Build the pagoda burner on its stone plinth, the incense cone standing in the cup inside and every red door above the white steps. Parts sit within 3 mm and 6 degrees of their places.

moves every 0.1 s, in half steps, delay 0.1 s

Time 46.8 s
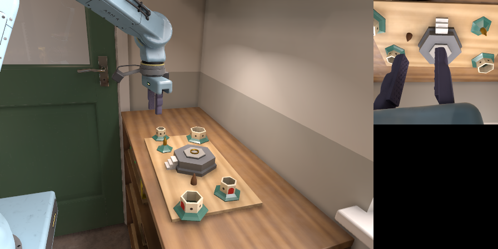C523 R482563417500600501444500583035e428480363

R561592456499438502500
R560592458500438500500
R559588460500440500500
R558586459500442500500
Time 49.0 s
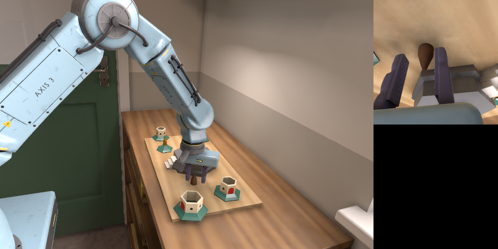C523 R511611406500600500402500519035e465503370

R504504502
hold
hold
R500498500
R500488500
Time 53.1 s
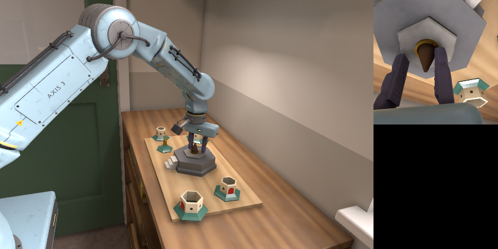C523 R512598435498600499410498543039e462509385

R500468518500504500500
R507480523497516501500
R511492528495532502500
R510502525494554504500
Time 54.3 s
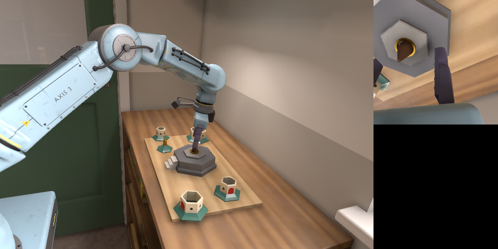C523 R515593445483598503514499599071e462519396

R506502516505584509500
R506500514506586510500
R506500514507584508500
R507502517508582506500
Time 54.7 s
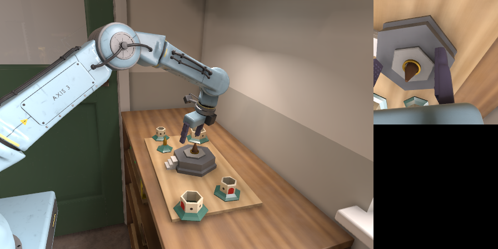C523 R516593449482597518570500571071e461519397

R508500515509584504500
R511500514509586504500
R509500513510584503500e459484520
R511502514511582501500e453488524
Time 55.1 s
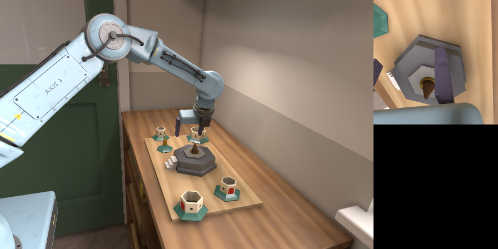C523 R518594452494594533599500516071e456515399

R512500512512584497500
R513500511511584496500
R513498511509584495500
R512500512508576493500
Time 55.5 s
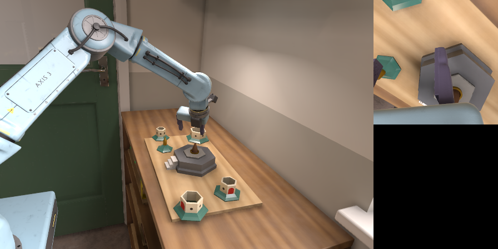C523 R521594455521591536585501448071e442514407

R513500515506564492500
R517506533504540495500
R526510557502518496500
R534514572499506497500
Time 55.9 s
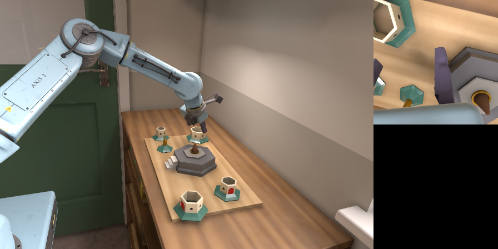C523 R524595460534589530564502423071e436519415

R535514579
R529510563
R519508538
R507502517
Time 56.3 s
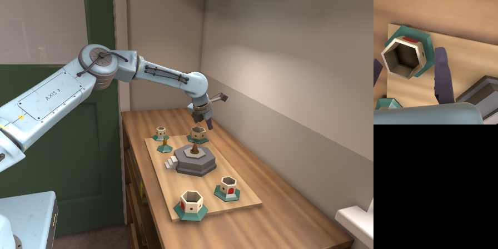C523 R531597474535589529563501422071e442535421

hold
hold
hold
R495504502498500504500
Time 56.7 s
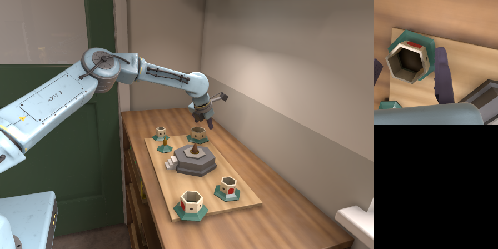C523 R531597476535589529563501422071e444537421

R488508503495500506500
R478520505491500509500
R473530505490500511500
R479538506494500508500
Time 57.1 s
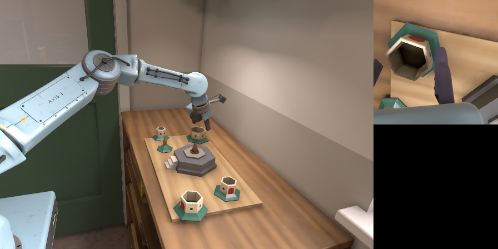C523 R528600476531592525563500422071e444539422

R491538505
R496530505
R496520505500500500460
R496510505500500500460
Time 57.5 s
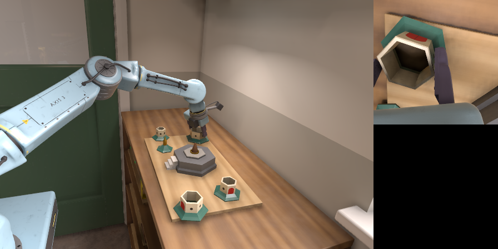C523 R526607477528593524563501422071e444543423

R496504503500500500460
R499500502500500500460
R500500500500500500490
R500500500500500500490
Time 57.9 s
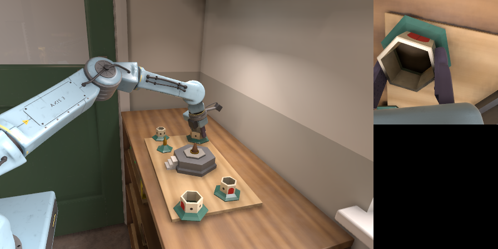C523 R525608478528593523563500422057e443543424

R500500500500500500490
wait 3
R500488500
R499470497
R497442492
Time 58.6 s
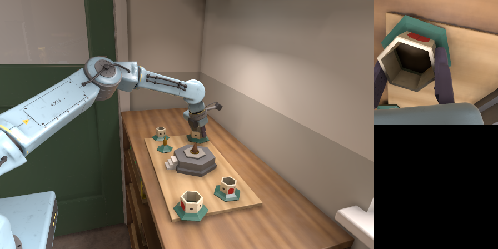C523 R525606478528593523563500422057e443543424

R494424481500498500500
R486422464500494500500
R482436449499488502500
R482456454499464502500
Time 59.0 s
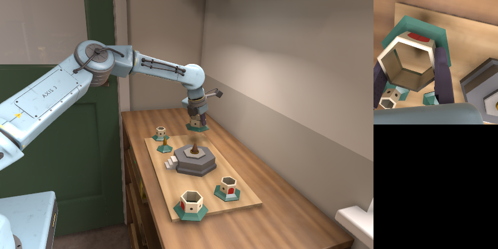C523 R523592472528593524566500425057e440532421

R483474465499438502500
R486486473499424502500
R485490475499418502500
R485490475499416502500
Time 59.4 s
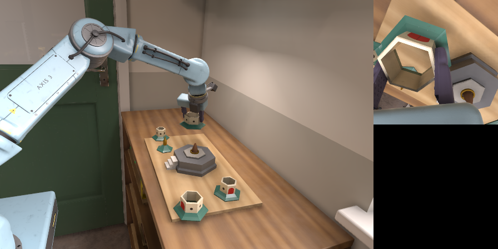C523 R520586465514593534592500462057e442519411

R484492477501416503500
R487492476501416503500
R488492474499416502500
R486492473499416502500
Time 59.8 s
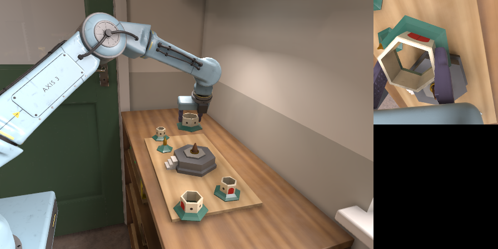C523 R516584460492593535597500523057e452515401

R486492473502416501500
R487494472502416501500
R488496470499416502500
R488496470499416502500
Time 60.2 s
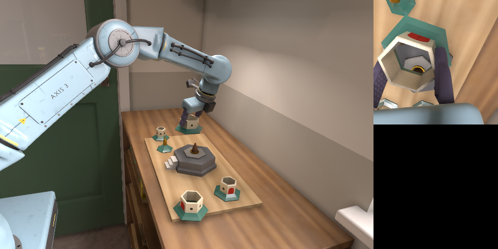C523 R513582454473593524565499576057e461517396

R489498468499418502500
R490500466500416500500
R491502469500416500500
R491504469499416502500
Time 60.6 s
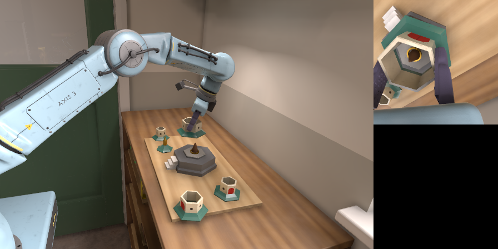C523 R511581447465593504509499600057e466521395

R492510470499416502500e497508510
R494516471500418500500
R495522473500420500500
R497532479500436500500
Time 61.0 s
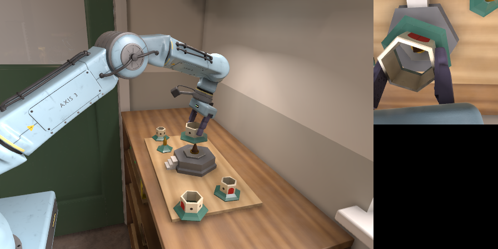C523 R509584440469593483449499586057e466522396

R496542485500456500500
R498540490500478500500
R500532496500492500500
R500518500
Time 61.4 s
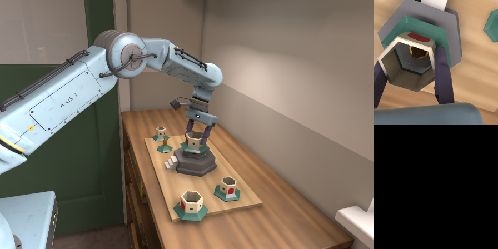C523 R509593437475593475427499568057e465522396

hold
R500500500
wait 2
R500504500
R500508500
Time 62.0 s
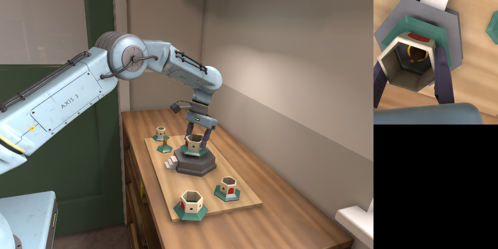C523 R509594437475593475427499568057e465522397

R501510498
R501510498
R498512499
R498510499
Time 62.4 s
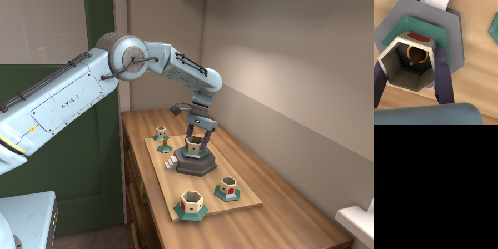C523 R509596437475593475427499568057e466523397

R500508500
hold
R500504500
R500502500
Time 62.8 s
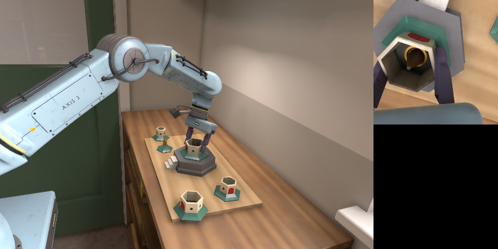C523 R509598437475593475427499568057e466524397

hold
R500500500500502500500
hold
hold
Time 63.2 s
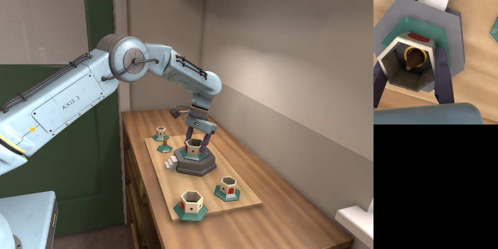C523 R509598437475593475428499569057e466524397

R500502500500500500515
hold
hold
hold
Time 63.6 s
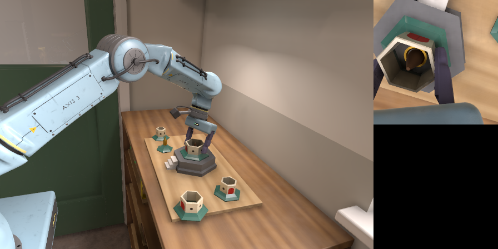C523 R509598437475593475428499569070e466524397

hold
hold
R499488502
R496474503
R492458498
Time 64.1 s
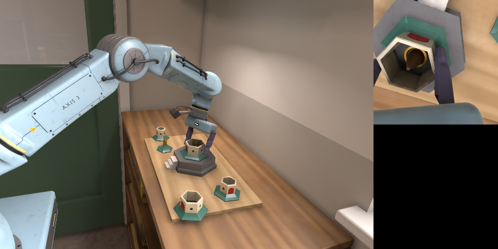C523 R509597437475593475428499569072e466524397

R491450487
R490460457500498500500
R489480426503494499493
R488500401504490497500
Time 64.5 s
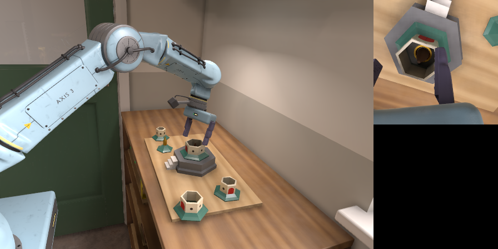C523 R507588433475594475427499568072e463516393

R488512387504488495500
R490520382507486495500
R490524382507486495500
R490526382507486495500
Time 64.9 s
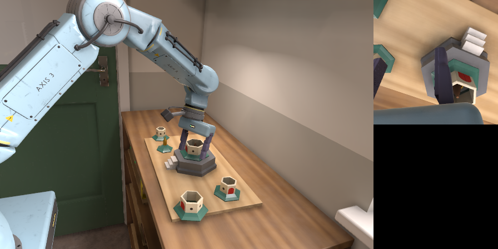C523 R504591410480595477421499562065e459501379

R490526382507486495500
R492522396506488496500
R493518414504492497500
R496514440
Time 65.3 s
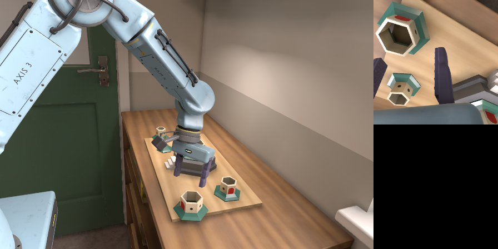C523 R502596386486597480416499553065e456493366

R496508462
R499504484
hold
R500500500
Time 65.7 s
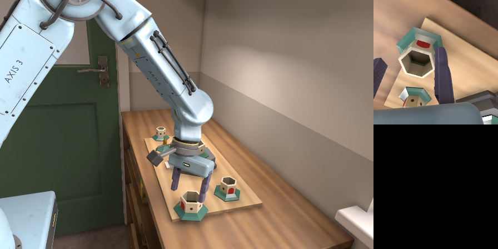C523 R501598376487597480415499552065e455492361

hold
hold
R503506504
R505512507
R510524512
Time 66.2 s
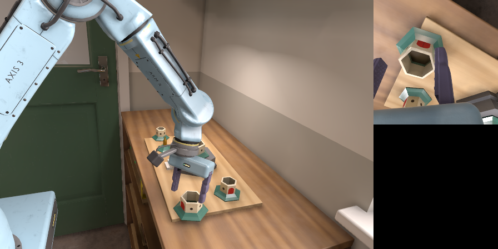C523 R501599377487597480415499552065e456492362

R515532516
R515536514
R513530511
R509522504
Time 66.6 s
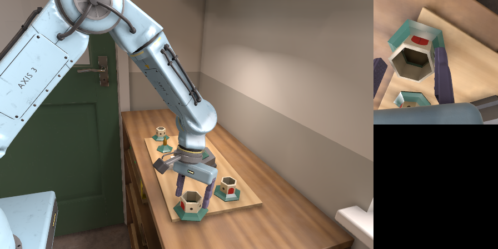C523 R504606380487597480415499552065e461496365

R507516503501500498460
R504508500501500498460
R503502499500500500460
R501500498500500500460
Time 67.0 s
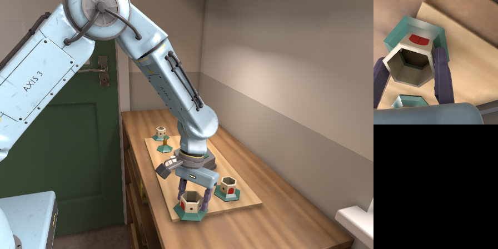C523 R505609380487597480415500552050e463499366

R500500500500500500490
R500500500500500500490
R500500500500500500490
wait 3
R500486500
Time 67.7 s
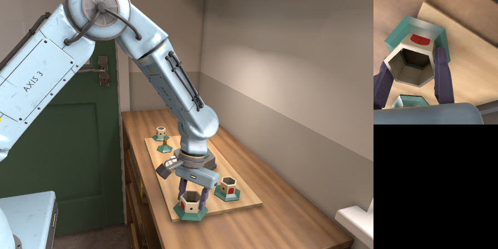C523 R506609380487597480415500552049e463499366

R501470503
R501446512
R502428528500502500500
R504426555500506500500
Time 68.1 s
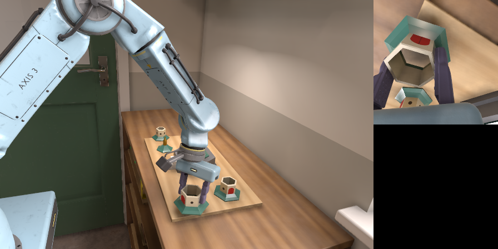C523 R506600382488597481415500553049e458495364

R505436580499510502500
R507450597499512502500
R507460605500512500500
R508472608500514500500
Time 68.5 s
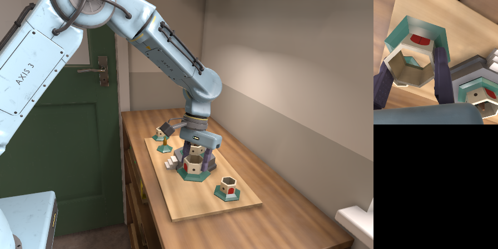C523 R507588397486597481419499558049e456495369

R508478608500514500500
R508482608500512500500
R506486607500512500500
R506498594
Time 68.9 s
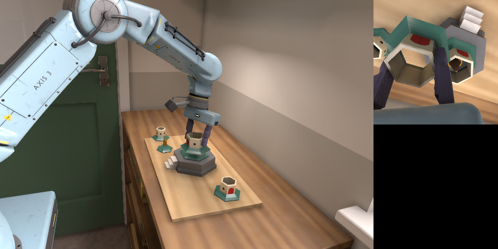C523 R508582420484597482425499566049e459503381

R504510575502504501500
R503520544
R503524517
R501516503
